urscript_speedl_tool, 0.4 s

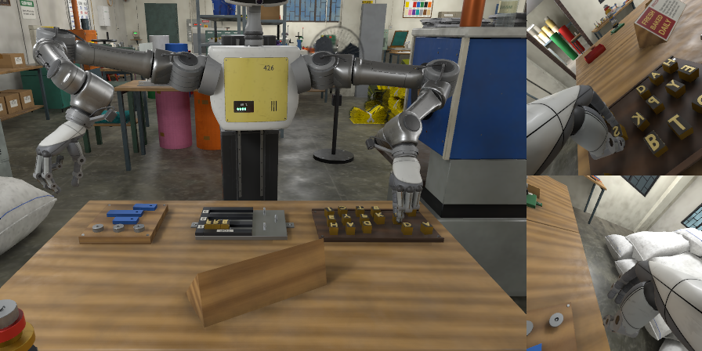R -475 345 891, 0 100 0, -69 0 -72, 29, tips 15 28 134, 25 73 135, 7 73 135, -11 44 72. L 351 444 934, 0 100 -2, 8 2 100, 9, tips 15 -32 134, 17 -67 135, 7 -47 77, -11 -44 68. Base. Camera 478, 0 34 94, 100 0 0

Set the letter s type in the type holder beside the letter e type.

speedl(in_tool([0.000, 0.000, 0.000, 0.00, 0.00, 0.00]), a=5) # right
rq_move(184) # right
set_thumb([0.000, 0.000, 0.000]) # right
set_index([0.000, 0.000, 0.000]) # right
set_middle([0.000, 0.000, 0.000]) # right
set_ring([0.000, 0.000, 0.000]) # right
speedl(in_tool([0.032, -0.009, -0.078, 0.00, 0.00, 0.00]), a=5) # left
rq_move(255) # left
set_thumb([0.000, 0.000, 0.000]) # left
set_index([0.000, 0.003, -0.002]) # left
set_middle([0.000, -0.001, -0.010]) # left
set_ring([0.000, -0.003, -0.012]) # left
set_base([0.000, 0.000, 0.000])
